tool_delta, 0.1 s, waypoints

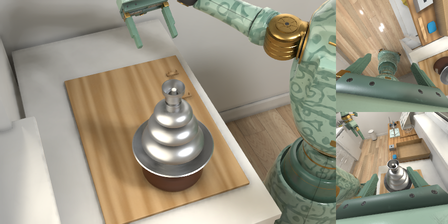R -25 626 817, 36 56 -74, -90 0 -44, 80. L 441 731 473, 0 100 0, -94 0 35, 110. Base. Camera 1045, 0 74 68, 100 0 0

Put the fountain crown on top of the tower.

done
